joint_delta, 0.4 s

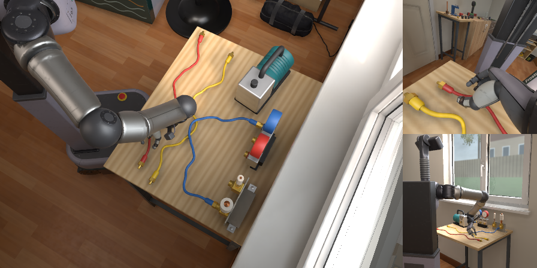R joints 79 60 58 95 101 91 73, 280 -317 43, -23 -50 -84, -88 47 -4, 17, tips 13 19 105, 13 60 106, 6 37 62, -8 34 55. Torso joints 815. Base. Camera 441 -689 1101, 1 35 -94, 100 -9 -2

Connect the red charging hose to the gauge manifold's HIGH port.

R465494490454501461475489t500504499i500494499m499500500r499500500 B500500500
